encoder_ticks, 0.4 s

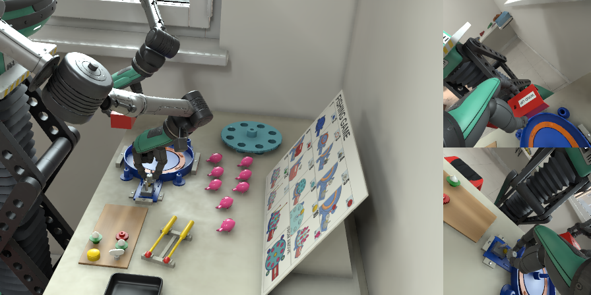R joints 57 5 -95 60 -80 85 47, 309 37 824, -5 14 -99, -100 -5 4, 6, tips 14 31 125, 16 58 127, 6 45 64, -10 42 57, -22 41 52. L joints 50 54 -83 118 91 -92 -114, 208 167 915, 0 -1 -100, 100 5 0, 47, tips 15 -16 124, 23 -77 125, 6 -77 125, -10 -43 56, -22 -42 51. Torso joints 394. Base. Camera 597 -1025 1549, -9 86 -51, 99 14 5
2696,2108,966,2728,1139,3018,2584,6,14,31,125,16,58,127,6,45,64,-10,42,57,-22,41,52,2613,2664,1101,3392,3079,999,748,47,15,-16,124,23,-77,125,6,-77,125,-10,-43,56,-22,-42,51,394,0,0,2048

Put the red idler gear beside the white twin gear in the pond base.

2733,2272,971,2933,1142,3025,2665,22,15,21,124,15,72,125,6,44,70,-10,41,61,-22,41,56,2613,2663,1101,3392,3078,999,749,32,17,-38,120,22,-66,123,5,-67,123,-10,-43,56,-22,-42,51,394,0,0,2048
